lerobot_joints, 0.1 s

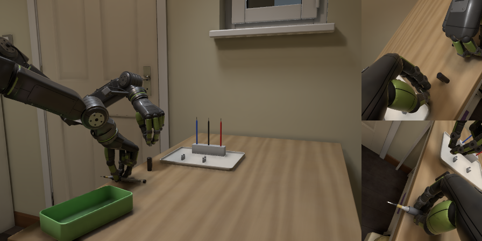R joints 86 0 -119 59 -54 30 144, 526 113 14, -1 0 -100, 24 97 0, 6, tips 12 34 124, 21 54 125, 4 55 124, -11 43 56, -22 42 51. L joints 33 34 -14 91 55 -74 -22, 563 259 85, 11 -4 -99, -79 60 -12, 1, tips 14 -38 124, 23 -53 125, 6 -55 125, -10 -42 58, -22 -41 52. Torso joints 369. Base. Camera 929 -666 317, -27 95 -17, 96 27 -2
{"right_j1.pos": 86.3, "right_j2.pos": 0.3, "right_j3.pos": -118.8, "right_j4.pos": 59.1, "right_j5.pos": -54.0, "right_j6.pos": 30.3, "right_j7.pos": 144.2, "right_grip.pos": 6, "right_thumb_x.pos": 12.1, "right_thumb_y.pos": 34.0, "right_thumb_z.pos": 124.0, "right_index_x.pos": 21.5, "right_index_y.pos": 53.7, "right_index_z.pos": 124.9, "right_middle_x.pos": 3.9, "right_middle_y.pos": 55.4, "right_middle_z.pos": 123.8, "right_ring_x.pos": -10.6, "right_ring_y.pos": 42.9, "right_ring_z.pos": 55.7, "right_little_x.pos": -22.4, "right_little_y.pos": 41.7, "right_little_z.pos": 50.6, "left_j1.pos": 33.0, "left_j2.pos": 33.9, "left_j3.pos": -14.0, "left_j4.pos": 91.4, "left_j5.pos": 55.4, "left_j6.pos": -74.3, "left_j7.pos": -22.5, "left_grip.pos": 1, "left_thumb_x.pos": 14.4, "left_thumb_y.pos": -37.7, "left_thumb_z.pos": 123.8, "left_index_x.pos": 23.5, "left_index_y.pos": -52.9, "left_index_z.pos": 125.1, "left_middle_x.pos": 6.2, "left_middle_y.pos": -55.0, "left_middle_z.pos": 125.3, "left_ring_x.pos": -10.0, "left_ring_y.pos": -42.3, "left_ring_z.pos": 57.9, "left_little_x.pos": -21.7, "left_little_y.pos": -41.5, "left_little_z.pos": 52.4, "t1.pos": 368.5, "forward.pos": 0.0, "left.pos": 0.0, "turn_left.pos": 0.0}

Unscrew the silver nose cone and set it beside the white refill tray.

{"right_j1.pos": 84.9, "right_j2.pos": 0.1, "right_j3.pos": -118.7, "right_j4.pos": 58.1, "right_j5.pos": -54.0, "right_j6.pos": 30.2, "right_j7.pos": 143.1, "right_grip.pos": 0, "right_thumb_x.pos": 19.1, "right_thumb_y.pos": 65.6, "right_thumb_z.pos": 110.3, "right_index_x.pos": 20.6, "right_index_y.pos": 38.8, "right_index_z.pos": 118.6, "right_middle_x.pos": 4.9, "right_middle_y.pos": 43.4, "right_middle_z.pos": 118.3, "right_ring_x.pos": -10.8, "right_ring_y.pos": 43.1, "right_ring_z.pos": 55.6, "right_little_x.pos": -22.1, "right_little_y.pos": 41.7, "right_little_z.pos": 50.5, "left_j1.pos": 39.2, "left_j2.pos": 31.7, "left_j3.pos": -18.0, "left_j4.pos": 81.0, "left_j5.pos": 55.9, "left_j6.pos": -77.4, "left_j7.pos": -26.4, "left_grip.pos": 0, "left_thumb_x.pos": 14.7, "left_thumb_y.pos": -43.1, "left_thumb_z.pos": 122.4, "left_index_x.pos": 22.8, "left_index_y.pos": -50.4, "left_index_z.pos": 124.1, "left_middle_x.pos": 5.9, "left_middle_y.pos": -51.7, "left_middle_z.pos": 123.9, "left_ring_x.pos": -10.0, "left_ring_y.pos": -42.3, "left_ring_z.pos": 58.1, "left_little_x.pos": -21.1, "left_little_y.pos": -40.8, "left_little_z.pos": 53.2, "t1.pos": 368.1, "forward.pos": 0.0, "left.pos": 0.0, "turn_left.pos": 0.0}
